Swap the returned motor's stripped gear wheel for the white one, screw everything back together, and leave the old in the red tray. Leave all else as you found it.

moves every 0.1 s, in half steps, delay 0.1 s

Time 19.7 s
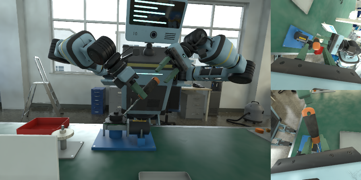C509 R507523376565571527538500408026e410480410 L523503382435571473435429473048e625495415

B501463501
B502463501
B502464501
B501466501
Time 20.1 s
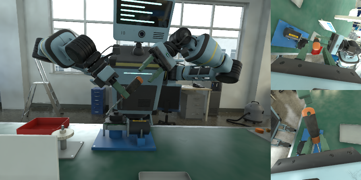C509 R493523375565571527538500408026e398480409 L509503381435571473435429473048e613495414

B501467501
L501500502 B502469501
B502470501
B501472500
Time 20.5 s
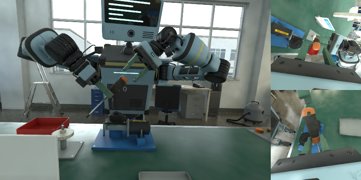C509 R477523373565571527539500408026e381480407 L493503380435571473435429473048e595495413

B501473500
B501475501
B501477501
B501480501
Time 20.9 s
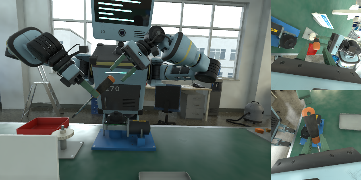C509 R467523372565571528539500408026e372480406 L483503379435571473435429473048e587495412

B501482500
B501483500
B500485500
B500488501
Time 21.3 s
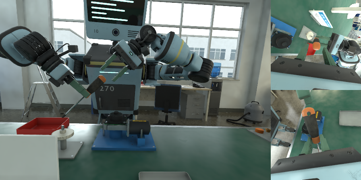C509 R459523371565571528539500408026e364480405 L475503378435571473435429473048e578495412

B500491501
B501493500
B500495500
hold
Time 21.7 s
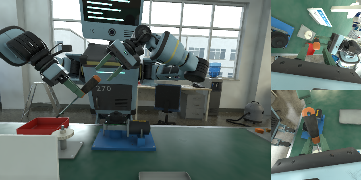C509 R455523371565571528539500408026e359480405 L470503378435571473435429472048e574495411

hold
hold
hold
hold
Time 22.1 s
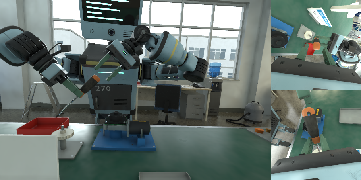C509 R454523371565571528539500408026e359480405 L470503378435571473435429472048e574495412

hold
L500500500
hold
hold
hold
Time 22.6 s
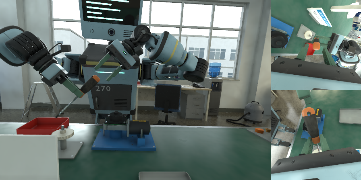C509 R454523371565571528539500408026e359480405 L470503378435571473435429472048e574495412

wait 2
L478518496
L457536491500500500495
L446548484
L451550481500500500495
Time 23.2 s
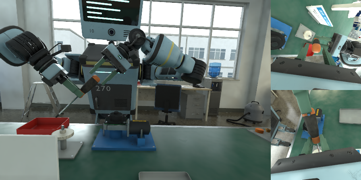C509 R454523371565571528539500408026e359480405 L462510376435571473435429472043e568498408

L465542484
L476526489
L489512495
hold
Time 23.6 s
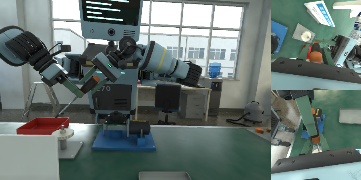C509 R454523371565571528539500408026e359480405 L457516373435571473435429472042e564501406

hold
L500500500
L500500500500500500460
L500500500500500500460
L500500500500500500461
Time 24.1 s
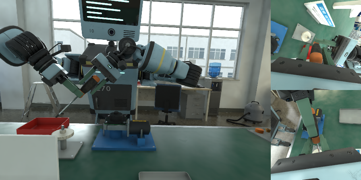C509 R454523371565571528539500408026e359480405 L457516373435571473435429472031e563502405

hold
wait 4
R500500500500500500518
hold
hold
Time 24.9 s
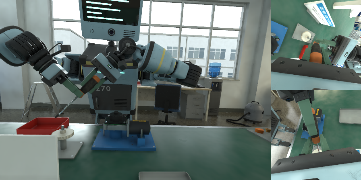C509 R454523371565571528539500408032e359480405 L457516373435571473435429472029e563502405

hold
hold
hold
R477474492
R453452483496496499497
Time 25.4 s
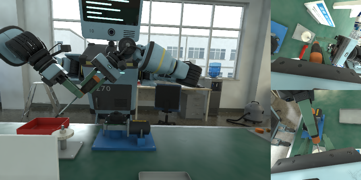C509 R454522371565571528539501408044e359480405 L457516373435571473435429472029e563502405

R435456487475474500500
R429478496452450500497 L503498503499502498500
R434498505440434501500 L520490518490518483500
R444514514437424502496 L539480533480538466500
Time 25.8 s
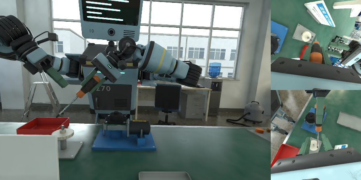C509 R440515369559577525560479423038e354479409 L457516374436572474433431475029e564501406

R452524518437418504500e477504517 L554472547475556454500e510438509
R454528519441416505497e479504515 L562466556473566447500
R454528519446414508500e479506515 L565464561477574446500
R454528519450410509497e482512512 L567466561483578448500
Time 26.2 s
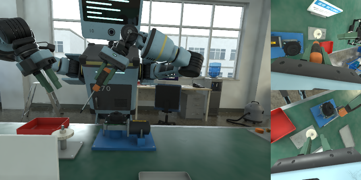C509 R429520373542589518591459487031e349480413 L469510384455587481411458521029e566490407

R456528519456408511500e482508514 L569466560489582449500
R456530519461408513497 L569466560494584453500
R456526519465406514500 L567472559499584456500e497462510
R456528519469404517497 L562488556504580460500e499462512
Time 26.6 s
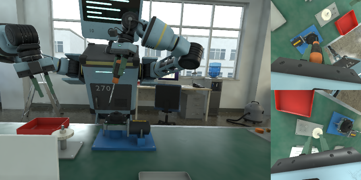C509 R418527377522597510571477567025e343483416 L486503399485599494438495579029e565478410

R456526519473402518500 L547512541508560471500e506486508
R456526517478404519500 L531530525507536481500
R463524515485418519500 L516526510504518491500
R472516511490438516500e492502508
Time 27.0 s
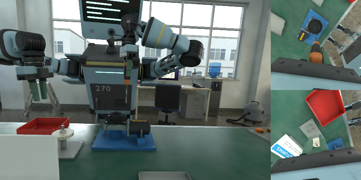C509 R409532381504600502512498599022e340486419 L494507405500600500466500594029e566477411

R484508506496466509500e499494504
R495502503499488504497
R500500500
hold
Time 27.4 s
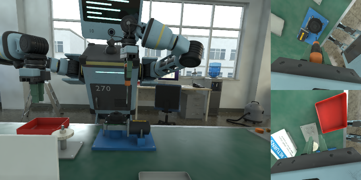C509 R406533382500600500496500600019e340485420 L494507405500600500466500594029e566477411

hold
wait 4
L496518501
L491536502
L489542501
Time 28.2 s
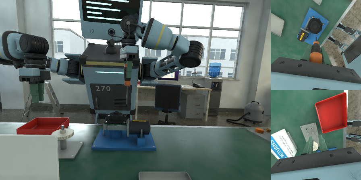C509 R406533382500600500497500600019e340485420 L493510405500600500466500594029e566480410

L491536502
L495520503
hold
L500500500
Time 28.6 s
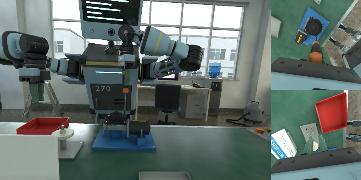C509 R406533382500600500497500600019e340485420 L492516405500600500466500594029e565482409

hold
hold
L500504500
L500508500
L500510500
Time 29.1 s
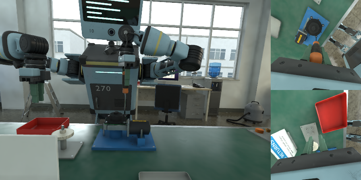C509 R406533382500600500497500600019e340485420 L492516405500600500466500594029e566483409

L501510498
L501510498498500499500
L500510500e499496502
L500500500500500500500
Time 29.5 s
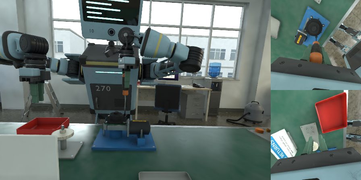C509 R406533382500600500497500600019e340485420 L492518405500600500466500594029e566484409

L501498498
hold
hold
hold
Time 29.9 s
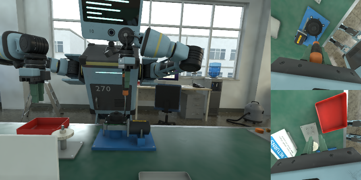C509 R406533382500600500497500600019e340485420 L492518405500600500466500594029e566483409

hold
L500500500498498499500
L500500500498472499500
L502502499498440499500
L502502499498424499500
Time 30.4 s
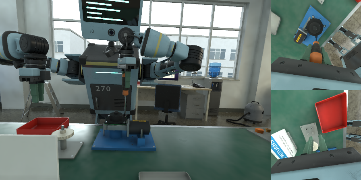C509 R406533382500600500497500600019e340485420 L492518405500600500446500584029e566482409

L502502499498422499500
L501502498498422499500
L501502498498422499500
L500502500497422497500
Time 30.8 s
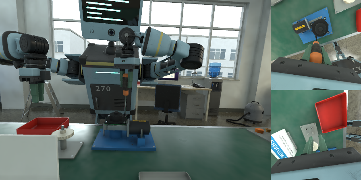C509 R406533382500600500497500600019e340485420 L492518405500600501411499547029e567480410

L502500501496420499500
L502500499496420499500
L502502499496422499500
L501502498497420497500
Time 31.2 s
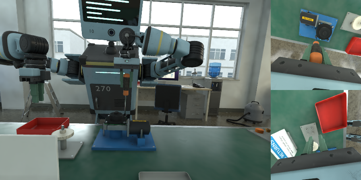C509 R406533382500600500497500600019e340485420 L492518406499600501402500481029e568477412

L501502498497420497500
L501500498497422497500
L502500499496422499500
L502502499496420499500
